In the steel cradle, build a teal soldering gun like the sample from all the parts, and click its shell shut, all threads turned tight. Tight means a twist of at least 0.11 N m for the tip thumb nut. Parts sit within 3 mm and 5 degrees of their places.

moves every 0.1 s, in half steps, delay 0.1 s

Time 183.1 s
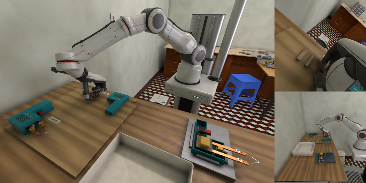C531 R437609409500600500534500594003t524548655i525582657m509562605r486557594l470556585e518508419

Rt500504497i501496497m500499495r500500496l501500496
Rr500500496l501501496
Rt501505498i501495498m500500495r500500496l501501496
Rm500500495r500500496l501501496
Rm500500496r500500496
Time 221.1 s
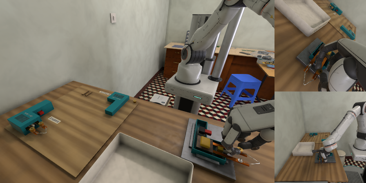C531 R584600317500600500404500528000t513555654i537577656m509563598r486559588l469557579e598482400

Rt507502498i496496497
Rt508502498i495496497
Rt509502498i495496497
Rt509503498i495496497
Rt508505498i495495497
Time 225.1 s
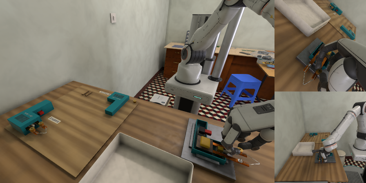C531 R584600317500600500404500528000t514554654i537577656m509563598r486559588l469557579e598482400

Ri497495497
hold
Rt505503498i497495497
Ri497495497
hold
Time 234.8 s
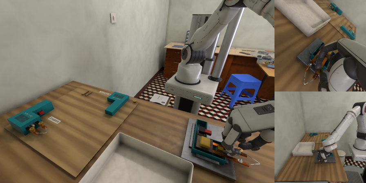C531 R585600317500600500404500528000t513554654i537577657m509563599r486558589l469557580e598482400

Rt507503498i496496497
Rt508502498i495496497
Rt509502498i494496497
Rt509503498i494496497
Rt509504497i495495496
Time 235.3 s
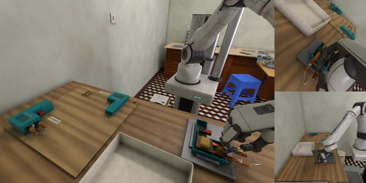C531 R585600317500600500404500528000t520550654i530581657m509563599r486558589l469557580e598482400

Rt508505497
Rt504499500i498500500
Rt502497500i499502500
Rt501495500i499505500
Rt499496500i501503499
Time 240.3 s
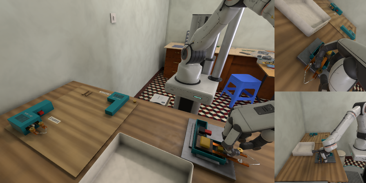C531 R585600317500600500404500528000t510553654i539578656m509563599r486558589l469557580e598482400

Rt507507498i495492497
Rt506503499i496495498
hold
Rt506502498i495497497
Rt507502498i494497497
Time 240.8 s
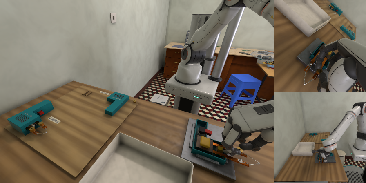C531 R585600317500600500404500528000t514554654i536577657m509563599r486558589l469557580e598482400

Rt509502498i494497497
Rt509503498i495496497
Rt509504498i496495497
Rt508505497
Ri499494497
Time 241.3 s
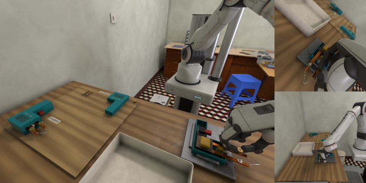C531 R585600317500600500404500528001t522550654i527581657m509563599r486558589l469557580e598482400

Rt503497500i499502500
Rt502495500i499505499
Rt501495500
Rt495498500i505502500
Rt488502500i510498500
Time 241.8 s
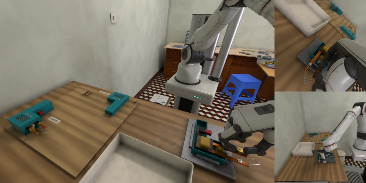C531 R585600317500600500404500528008t525545654i526586656m509563599r486558589l469557580e598482400

Rt486506500i513495500
Rt490507500i508494500
Rt497507500i502494500
Rt503507499i497493498
Rt506507498i495492497
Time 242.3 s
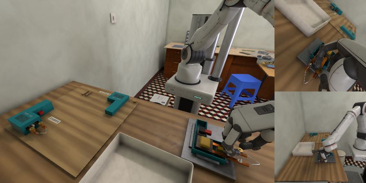C531 R585600317500600500404500528000t511553654i539579656m509563599r486558589l469557580e598482400

Rt506504499i496494498
Rt506503499i496495498
Ri496496497
Rt507502498i495496497
Rt509502498i495496497
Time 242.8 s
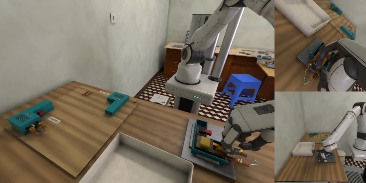C531 R585600317500600500404500528000t514554654i534579657m509563599r486558589l469557580e598482400

Rt510502498i495496497
Rt510503498i495496497
Rt509504498i495495497
Rt508505497
Rt505498500i498501500
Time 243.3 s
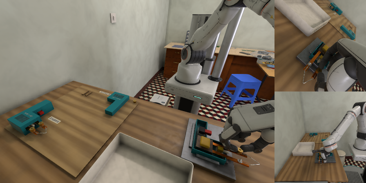C531 R585600317500600500404500528000t521551654i526581656m509563599r486558589l469557580e598482400

Rt505495500i500505500
Rt504494500
Rt498496500i503503500
Rt491500500i508500500
Rt486504500i512496500
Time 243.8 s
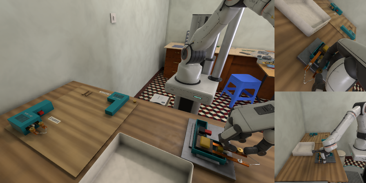C531 R585600317500600500404500528009t522545654i529586657m509563599r486558589l469557580e598482400

Rt487507500i510494500
Rt494507499i505494499
Rt501507499i499493498
Rt506508499i496492498
Rt507505499i495493498
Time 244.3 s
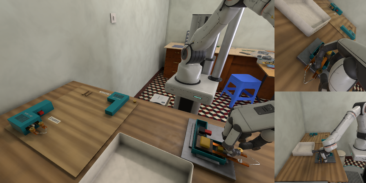C531 R585600317500600500404500528000t512554653i538577656m509563599r486558589l469557580e598482400

Ri496495498
Rt506503498i496496497
Rt506502499i495496497
Rt508502498i495497497
Rt509502498i494497497
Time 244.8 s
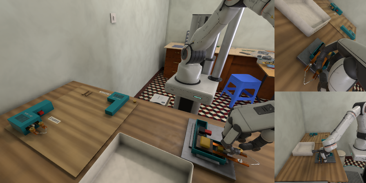C531 R585600317500600500404500528000t514553654i534578657m509563599r486558589l469557580e598482400

Rt510503498i494496497
Rt510504498i495495497
Rt510505498
Rt507505498i500494497
R500498500498500501500t504502498i500497498
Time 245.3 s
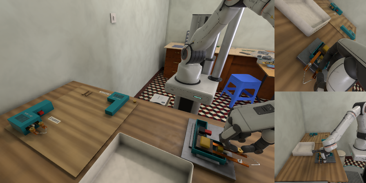C531 R585600317500600500404500528001t523550654i526581657m509563599r486558589l469557580e598482400

Rt503497499i500503499
Rt503494500i499505499
hold
Rt500497500i500502500
Rt499499500
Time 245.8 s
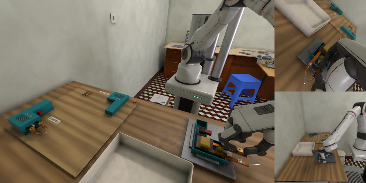C531 R585600317500600500404500527009t526544653i526586656m509563599r486558589l469557580e598482400

Rt498500500
Rt500501500
Rt500501501i500502501m500499504r500500503l500499502
Ri499502501m499498506r500498504l500500502
Rt499501501r500500503l500500502
Rm500500503r500500503l501500502
R498498501
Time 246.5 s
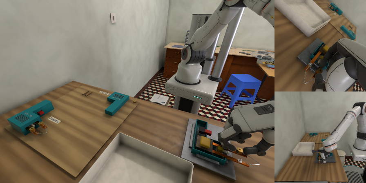C531 R585600317500600500404500527008t525545655i525588657m509561604r486557592l469557582e598482400

Rm500501501l501499501
R498500501l500499501
Rl500499501
hold
Ri500499500
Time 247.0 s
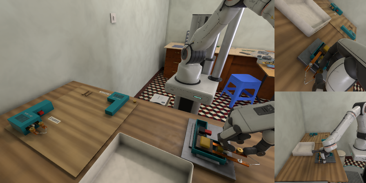C531 R584600316500600500404500527008t524546655i525588657m509562605r486557594l469555584e598482399

Rt500505500i501494500
hold
Rt500501500i501494500
Rt500498499i500498499
Rt501505497i501494496m500500498r500500498l501500499
Rt502513494i502489493m500499495r500500496l501501496
Rt502517493i503485492r500500496
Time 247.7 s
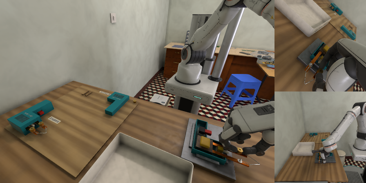C531 R584600316500600500404500527003t524548654i526582656m509562604r486557593l470555584e598482399

Rm500500495r500500496l501501496
Rm500500495r500500496l501501497
Rr500500496l501501497
Rm500500496r499501496l500501497
Rm500500496r499501496l500500497
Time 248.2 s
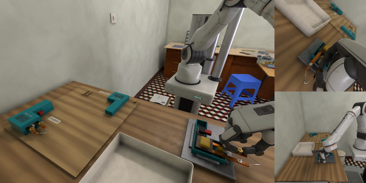C531 R585600316500600500404500527001t524549654i527581656m509561596r486557586l470557578e598482399

Rm500500496r500501496l500501497
R499496503500502500500m500501496r500501496l500501497
R499496503500508500500
R499498503500512500500m500502498r499502498l500501498
R499498503500514500500
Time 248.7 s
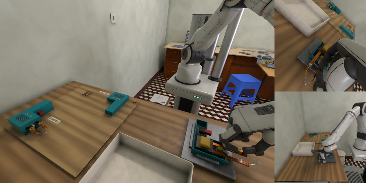C531 R585600317500600500405500531001t524549654i527581656m509562590r486558581l469559573e598483399

R499498503500512500500
R499498503500512500500r500502499
R499498503499514498500
R501498502499514498500
R499496503500512500500
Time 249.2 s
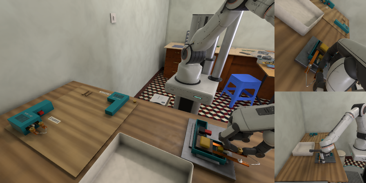C531 R585600317500600500410500543002t524549654i527581656m509563589r486561580l469560572e598485396

R499498503500512500500
R499498503500512500500
R498498501499512498500
R499496503499512498500
R499496503500512500500t504515493
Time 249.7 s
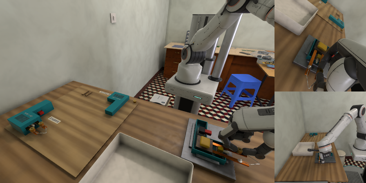C531 R585600316500600500415500553001t523550654i527581656m509563589r486561579l469560572e598487394

R501498502500512500500
R501498502500512500500
R499498503500514500500
R499498503499514498500
R501498502499512498500
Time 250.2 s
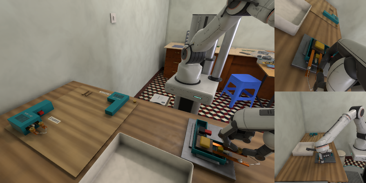C531 R585600316499600500423499564001t523550654i527580656m509563589r486561579l469560572e597489391

R499496503500512500500
R499496503500512500500
R501498502500512500500
R499498503499512498500t506515493
R499498503499508498500
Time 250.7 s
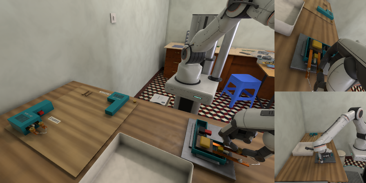C531 R585600316499600500430499572000t522550654i527580656m509563589r486561579l469560572e597491389

R499496503500506500500
hold
R499498503500504500500
R499498503500504500500
R499498503500500500500
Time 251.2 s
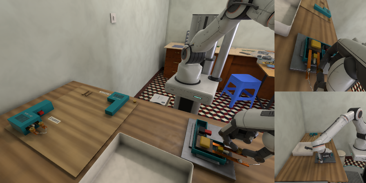C531 R585600316499600501434499575000t522550654i527580655m509563589r486561579l469560572e596492388

hold
hold
Rt507515493i501488494
hold
Rt507514494i501489495
Rt503506498i501495498
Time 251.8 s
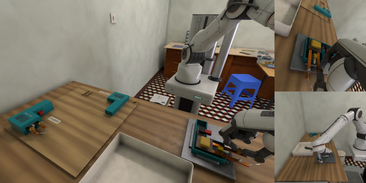C531 R585600316499600501433499574001t523550654i526580656m509563589r486561579l469560572e596492388

Rt499500500i501500500
Rt499499500i501501500
Rt500499499i501501499
Rt501498499i500502499
Rt501497499i500504499
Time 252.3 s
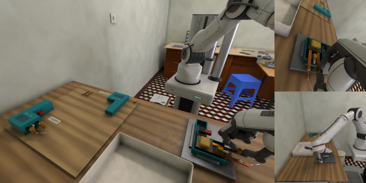C531 R585600316499600501434499575005t522547654i527583655m509563589r486561579l469560572e596492388

Rt501494500i498507500m500499507r500497504l501498505
Rt501496501i498506501m500498510r500496506l500498504
Rt501499501m500498511r500499507l501497508
Rt501501501m500500508r500499504l500499505
Rm500500503r500500503l500500504
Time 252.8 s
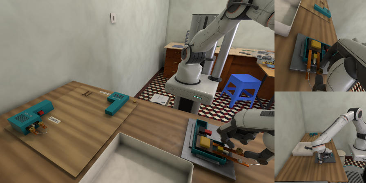C531 R585600316499600501434499575012t523543654i525590656m509561601r486558587l469556579e596492388

Rm500501503r500500503l500500502
Rr500500503l501500502
Rm500500502r500500503l501500502
Rr500500503l501500502
R499482503m500500501r500500503
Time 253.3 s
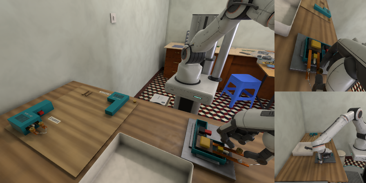C531 R585600316499600501434499575011t524543655i525590656m509562605r486558591l469556583e596492388

R500458504r500499502l500499501
R476446515489502500500
R444450534477504500500
R420462549471508502500l501500500
R412474557470510505500
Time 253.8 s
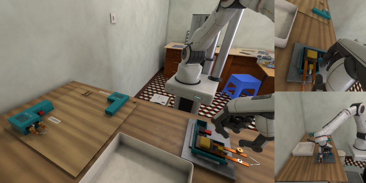C531 R577590320499599489435508576011t524543655i525590656m509562605r486557594l469555584e593483397

R412484561475510507500
R413488563479510508500
R415492564484510508500
R415494569491512510500
R417496570497512510500
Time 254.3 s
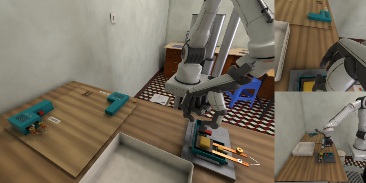C531 R552587335492594468441522578011t524543655i525590656m509562605r486557594l470556584e585470421

R421498568501512508500
R422500572503512507500
R425502573505512507500
R428506576507514506500
R432508579507514506500
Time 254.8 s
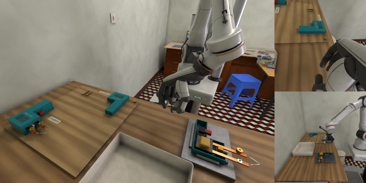C531 R529587356483594470450518585011t524543655i525590656m509562605r486557594l470556584e582466435

R433508583506514504500
R437510582510512503500
R437514583515512499500
R441516582519514493500
R444520583522514485500
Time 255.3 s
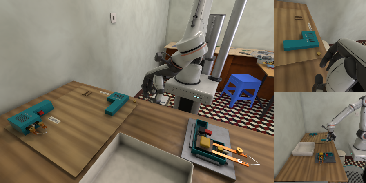C531 R512591380482596481460511591011t524543655i525590656m509562605r486557594l470556584e579466438

R448524577525512480500
R456530566523510481500
R468532551519508482500
R480530533515506488500
R487526518508502493500
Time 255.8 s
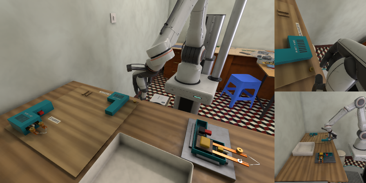C531 R503598396498600497468502595011t524543655i525590656m509562605r486557594l470556584e571468432

R497516508
hold
hold
hold
hold
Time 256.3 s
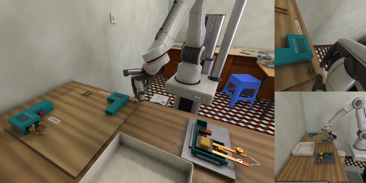C531 R502601397500600499468501595011t524543655i525590656m509562605r486557594l470556584e567469429

hold
R501500502
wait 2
R500500500
R500502500502502499500
R498504501
R494506502500500500500
R494506502
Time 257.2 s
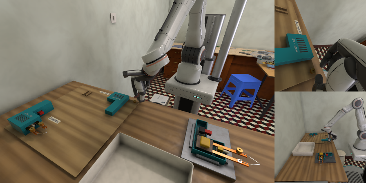C531 R502602397500600500469500595011t524543655i525590656m509562605r486557594l470556584e567470428

R494506502
R494506500
R494508500
R496508501
R496508501
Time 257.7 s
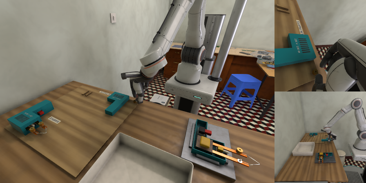C531 R500604397500600500469500595011t524543655i525590656m509562605r486557594l470556584e565471426

R496508501
R496508501
R498508501
R497508499
R497508499
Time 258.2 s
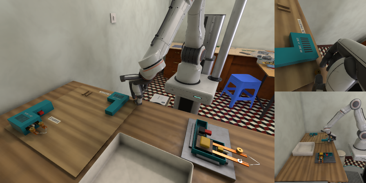C531 R499606397500600500469500595011t524543655i525590656m509562605r486557594l470556584e563472425

R498508501
R499508503
R501508502
R501508502
R501498502
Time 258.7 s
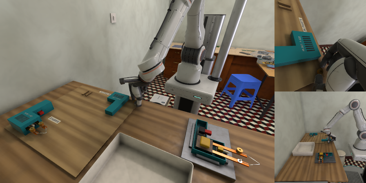C531 R498609397500600500469500595011t524543655i525590656m509562605r486557594l470556584e562473424

Rt501500500i500500501
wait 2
R500500500
hold
Rt500502500i500499501
Rt500505500i500495500
R501500497
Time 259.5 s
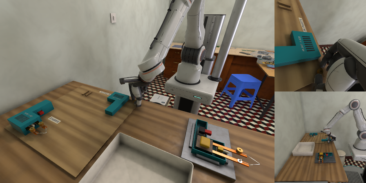C531 R498609397500600500469500595010t525544655i525590657m509562605r486557594l470556584e562472424

Rt500504500i501495500
R500500500i501495500
Rt499502500
Rt500498500i499500500
Rt500501498i500499499m500500499r500500499l500500499
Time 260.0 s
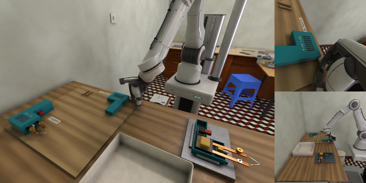C531 R498609397500600500469500595003t524549655i526583657m509562605r486557594l470556584e562473423

Rt501504497i501497498m500499495r500500496l500500496
Ri501496498l501500496
Rt500504499i500495499m500500495r500500496l501501496
Rm500500495r500500496l501501496
Rt500504499r500500496
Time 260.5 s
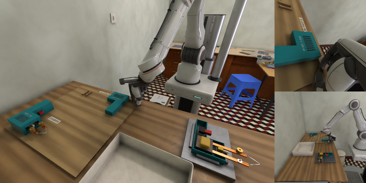C531 R498609396500600500469500595001t525549654i526582656m509561599r486557589l470556580e562473423

Rt501505499m500500496r500501496l500501497
Ri501495498m500500496r500501496l500501497
Rm500500496r499501496l500501497
R501490502t500505498m500501496r499501497l500501497
R503476501
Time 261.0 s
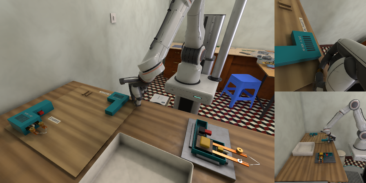C531 R498609397500600500469500595001t525549654i526582656m509561592r486558582l470558574e562473423

R506464493497498503500m500502498r500502498l500501498
R511456483495494508500
R521456466491488516500
R532462448486484520500m500501499r499502499
R541468433482480522500
